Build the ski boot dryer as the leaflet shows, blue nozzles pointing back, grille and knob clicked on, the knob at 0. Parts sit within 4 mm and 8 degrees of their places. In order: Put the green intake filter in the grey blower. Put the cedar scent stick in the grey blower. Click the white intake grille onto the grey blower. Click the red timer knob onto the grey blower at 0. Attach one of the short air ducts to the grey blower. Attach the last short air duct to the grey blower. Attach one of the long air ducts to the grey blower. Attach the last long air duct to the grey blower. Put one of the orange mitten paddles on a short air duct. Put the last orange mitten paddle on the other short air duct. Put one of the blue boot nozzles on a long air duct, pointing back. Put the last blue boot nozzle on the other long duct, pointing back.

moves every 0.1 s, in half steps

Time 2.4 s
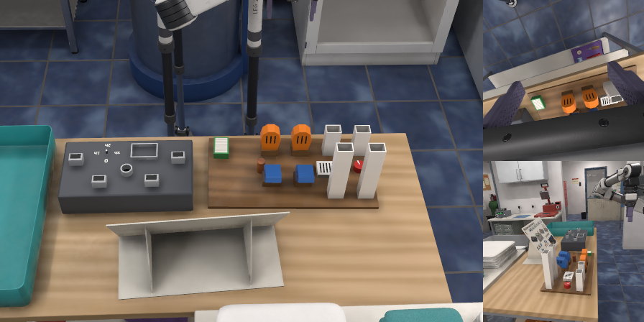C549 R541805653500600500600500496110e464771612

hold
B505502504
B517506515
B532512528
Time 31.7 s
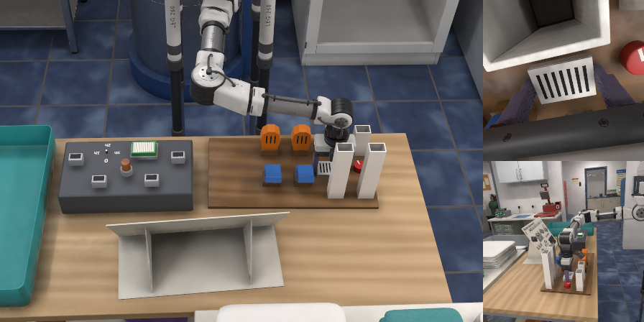C549 R573879572500600500600500503073e485812587

R500500500500500500460
R500500500500500500490
R500500500500500500490
R500500500500500500490
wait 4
R500478500
R499452498e494472499
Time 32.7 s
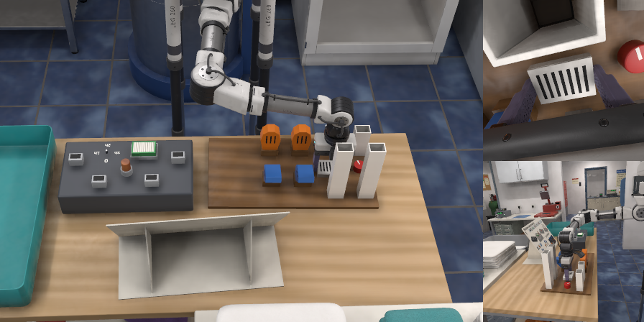C549 R573876572500600500600500503073e484811587

R501422497e494458499
R500406500
R498398501e496450501
R494404499e492446503
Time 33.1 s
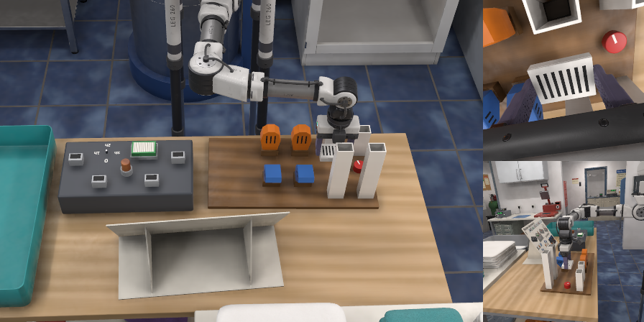C549 R573858572500600500600500503073e484802587

R489430498
R480460499
R458480499
R434486498
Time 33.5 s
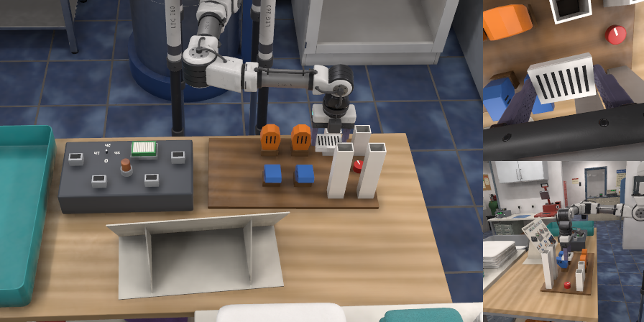C549 R567849572500600500600500503073e480796587

R408492499
R392494500e400498526
R386496499e394494535
R384496498500498500500e394500542
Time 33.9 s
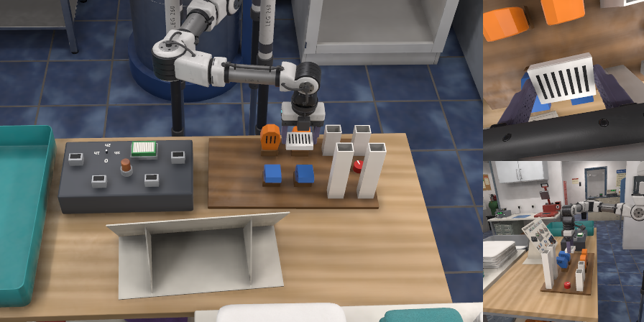C549 R545848572500600499600500503073e460796592

R384498498e400504548
R384496498e401506554
R386496499e411502557
R386494499e412504563
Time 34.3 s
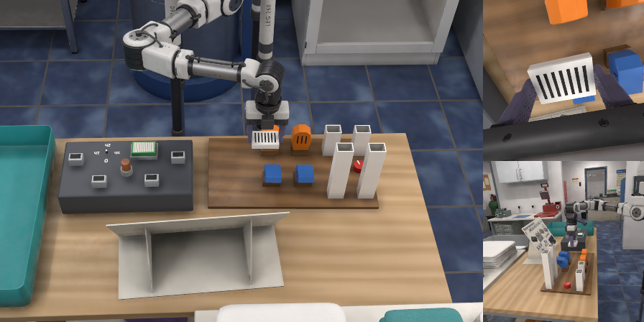C549 R522848571500600499600500504073e440797603

R385496500501498502500e419508566
R384496498e424508570
R384498498e431506573
R385496497500500500500e434502578
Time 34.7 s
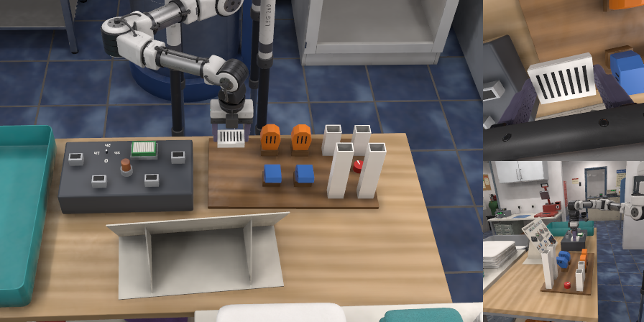C549 R498847571500600500600500505073e424799617

R385496497e441504578
R384496498500498500500e447506579
R384496498e457510572
R384496498e461508572
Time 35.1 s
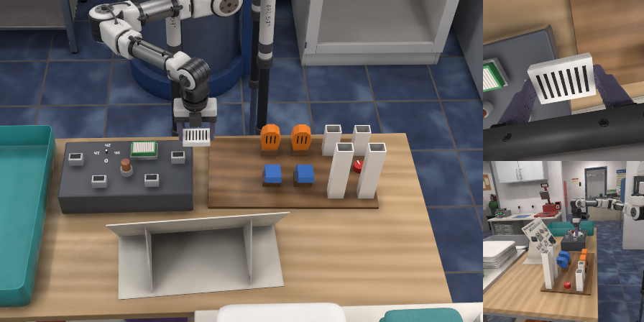C549 R475846570501600499600499506073e413800633

R385496500e468506567
R385498500e473504564
R385498497501498502500e477502559
R391500498e483498550
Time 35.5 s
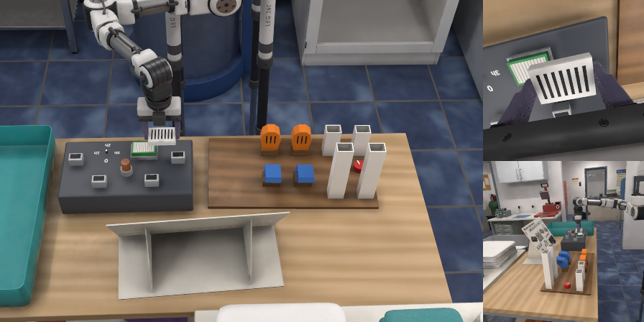C549 R451845570501600500600499507073e407802646

R418504500
R450510500
R474512498
R487518499
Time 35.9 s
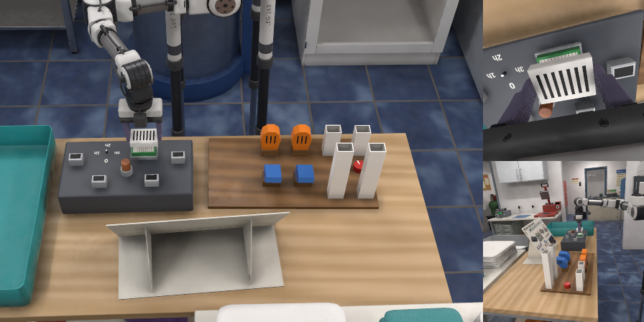C549 R442847570500600500600500507073e405802651

R493520500
R496520501
R497514499
hold
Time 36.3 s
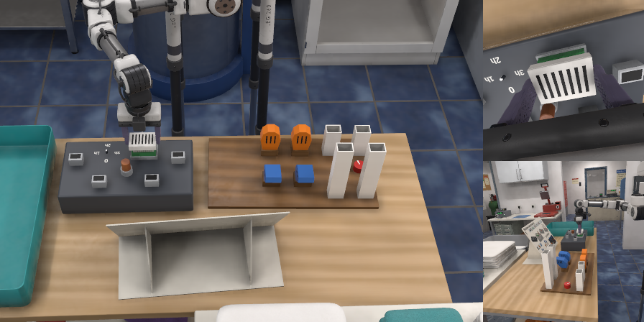C549 R441851570500600500600500507073e405805652

R500500500
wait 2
R500502500
R500506500
R501510502
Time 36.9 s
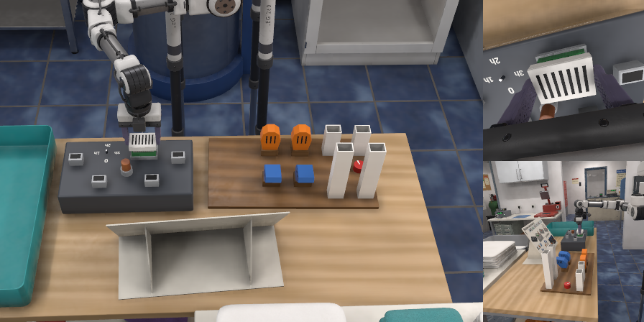C549 R441852570500600500600500507073e405805652

R501512502
R500512500
R500512500
R500512500
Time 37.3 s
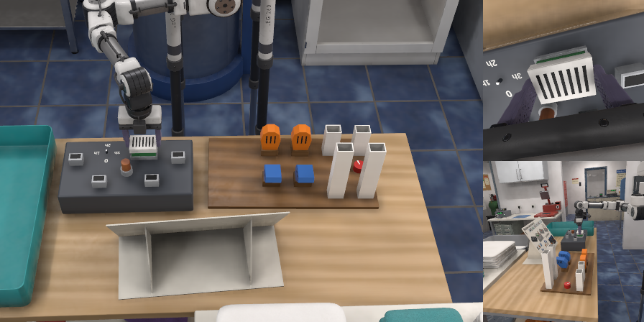C549 R441854570500600500600500507073e405806652

R501512502
R500510500
R500510500
R500512500
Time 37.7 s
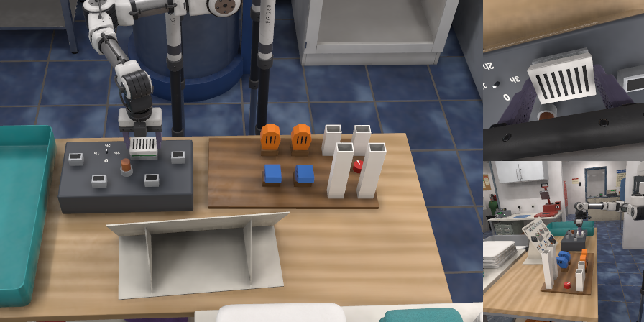C549 R441856570500600500600500507073e405808652

R500512500
R500508500
R500504500
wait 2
R500506500
R500510500
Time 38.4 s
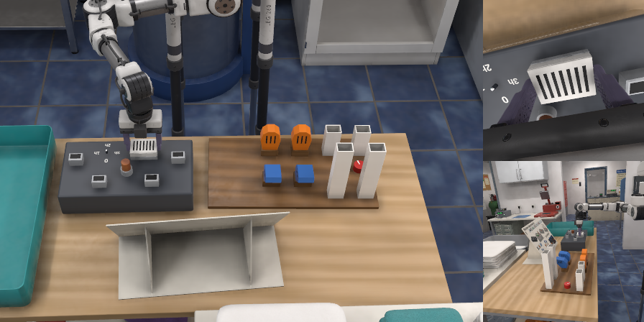C549 R441858570500600500600500507073e405809652

R500516500e500498500
R500520500e499504503
R500522500e499506503
Re499508503
